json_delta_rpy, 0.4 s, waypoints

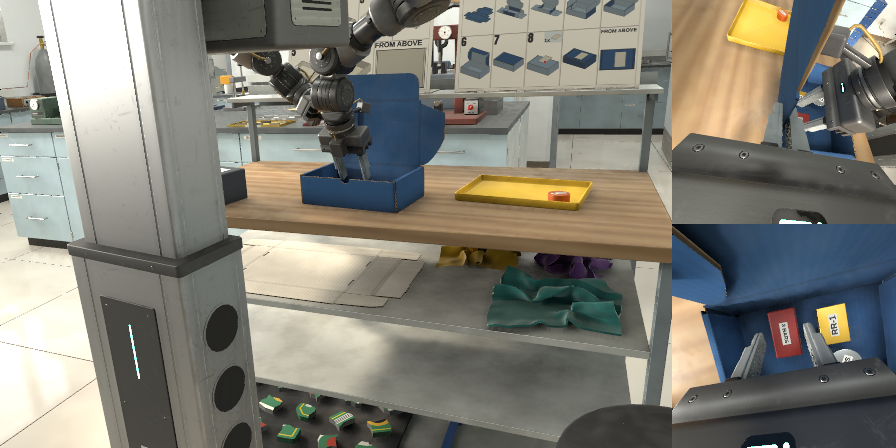R 536 55 54, 40 1 -92, 1 -100 -1, 51. L 595 108 149, -6 -82 -56, -100 4 4, 6. Base. Camera -595 -582 331, 81 50 -29, 51 -86 -5

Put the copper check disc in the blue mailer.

{"right": {"position": {"x": -12.1, "y": -62.5, "z": 58.4}, "rotation": {"roll": -0.1, "pitch": 0.1, "yaw": 0.0}, "grip": 0.53}, "left": {"position": {"x": 0.1, "y": 0.0, "z": -0.6}, "rotation": {"roll": 0.2, "pitch": -0.1, "yaw": 0.0}, "grip": 0.00}}
